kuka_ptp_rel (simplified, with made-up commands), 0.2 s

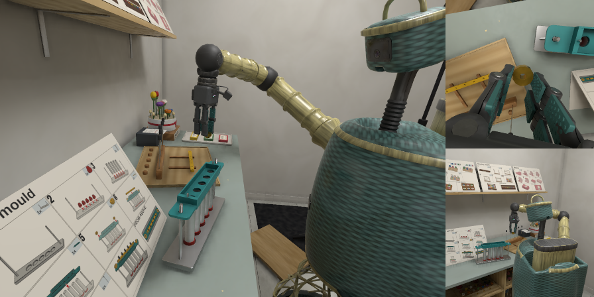R joints 120 32 90 110 119 96 -93, 590 -2 243, 1 1 -100, 13 99 1, 29. Torso joints 407. Base. Camera 282 745 474, 28 -89 -35, -94 -33 8

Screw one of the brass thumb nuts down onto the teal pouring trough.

PTP_REL {A1 0.16, A2 -2.68, A3 2.86, A4 0.45, A5 1.54, A6 0.92, A7 -2.90}
GRIP(21.4)
SET_torso({t1 -0.8})
